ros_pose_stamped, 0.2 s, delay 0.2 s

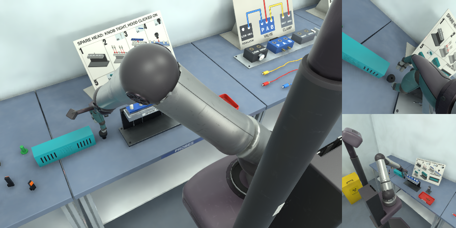R 537 269 935, 0 0 -100, 100 1 0, 42, tips 15 18 124, 24 75 125, 6 75 125, -10 40 66, -21 39 60. Base. Camera -160 380 1657, 61 -35 -71, -49 -87 1
pose: {position: {x: 0.5372, y: 0.2690, z: 0.9353}, orientation: {x: -0.703, y: -0.711, z: 0.000, w: 0.001}}
gripper: {position: 0.0421}
thumb: {thumb_x: 0.0151, thumb_y: 0.0183, thumb_z: 0.1244}
index: {index_x: 0.0239, index_y: 0.0754, index_z: 0.1253}
middle: {middle_x: 0.0060, middle_y: 0.0754, middle_z: 0.1252}
ring: {ring_x: -0.0098, ring_y: 0.0402, ring_z: 0.0660}
little: {little_x: -0.0210, little_y: 0.0394, little_z: 0.0597}
base: {forward: 0.0000, left: 0.0000, turn_left: 0.000}

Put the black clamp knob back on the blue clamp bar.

pose: {position: {x: 0.5367, y: 0.2696, z: 0.9024}, orientation: {x: -0.703, y: -0.711, z: -0.001, w: 0.001}}
gripper: {position: 0.0424}
thumb: {thumb_x: 0.0152, thumb_y: 0.0184, thumb_z: 0.1244}
index: {index_x: 0.0238, index_y: 0.0757, index_z: 0.1253}
middle: {middle_x: 0.0059, middle_y: 0.0757, middle_z: 0.1252}
ring: {ring_x: -0.0099, ring_y: 0.0401, ring_z: 0.0660}
little: {little_x: -0.0207, little_y: 0.0394, little_z: 0.0598}
